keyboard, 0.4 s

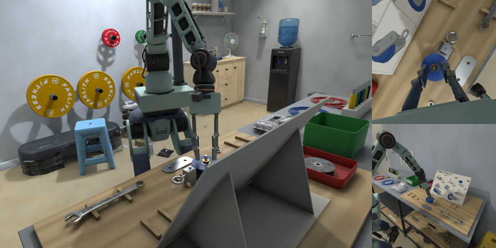R 48 344 664, -1 95 -33, -100 0 5, 38. Base. Camera 424, -1 35 94, 100 4 0

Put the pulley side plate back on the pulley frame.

> a20 r45 w9 i4 e9 l3 z13
